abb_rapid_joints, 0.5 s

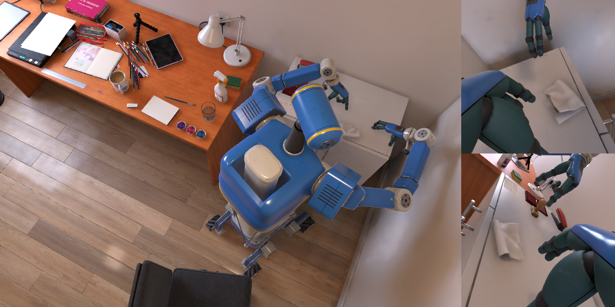R joints 46 43 -32 74 103 -79 -68, 601 -149 888, 0 21 -98, -3 98 21, 96, tips 15 -12 123, 21 106 124, 4 106 126. L joints 35 39 -20 106 75 -87 2, 518 110 929, -27 -15 -95, -64 77 7, 72, tips 15 13 123, 15 -106 124, 7 -44 74. Torso joints 578. Base. Camera -474 -287 2389, 25 33 -91, 78 -63 -1
T_ROB_R: MoveAbsJ [46.1,43.1,-31.7,74.4,102.8,-79.1,-68.5], vmax, fine, tool0;
T_ROB_R: g_MoveTo 96.0;
T_ROB_R: Set_thumb [14.9,-12.3,123.0];
T_ROB_R: Set_index [20.9,106.3,124.0];
T_ROB_R: Set_middle [3.7,106.0,125.6];
T_ROB_L: MoveAbsJ [35.5,39.5,-19.5,106.1,74.8,-87.0,1.8], vmax, fine, tool0;
T_ROB_L: g_MoveTo 72.3;
T_ROB_L: Set_thumb [14.8,12.6,122.9];
T_ROB_L: Set_index [15.4,-105.6,123.7];
T_ROB_L: Set_middle [6.6,-43.9,73.8];
Set_torso [577.6];
Set_base [0.0,0.0,0.0];

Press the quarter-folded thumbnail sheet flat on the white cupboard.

T_ROB_R: Set_thumb [14.9,-12.3,123.1];
T_ROB_R: Set_index [20.8,106.2,124.2];
T_ROB_R: Set_middle [3.8,106.2,125.6];
T_ROB_L: MoveAbsJ [35.5,40.4,-18.6,107.2,76.1,-88.1,2.5], vmax, fine, tool0;
T_ROB_L: g_MoveTo 71.9;
T_ROB_L: Set_thumb [14.9,12.1,123.2];
T_ROB_L: Set_index [15.2,-105.1,123.8];
T_ROB_L: Set_middle [6.6,-43.4,73.8];
Set_base [-0.1,0.0,0.0];
